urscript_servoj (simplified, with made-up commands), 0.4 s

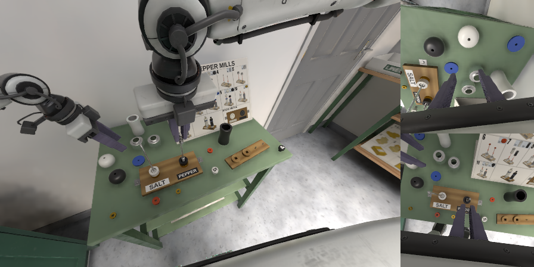R joints 127 19 -101 113 -74 76 79, 398 -15 208, 29 5 -96, 21 -98 1, 11. L joints 114 50 -122 97 -67 57 -26, 522 212 87, 15 -31 -94, 89 46 0, 55. Torso joints 360. Base. Camera 148 -17 469, 68 -14 -72, -21 -98 0
right: servoj([2.2118, 0.3289, -1.7650, 1.9660, -1.2911, 1.3293, 1.3740])
right: rq_move(233)
left: servoj([1.9847, 0.8701, -2.1234, 1.6875, -1.1743, 1.0009, -0.4457])
left: rq_move(145)
set_torso([0.360])
set_base([0.000, 0.000, 0.0000])

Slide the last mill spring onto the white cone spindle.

right: servoj([2.2068, 0.0656, -1.7166, 1.7110, -1.2459, 1.3530, 1.3903])
right: rq_move(237)
set_base([0.000, 0.000, 0.0001])
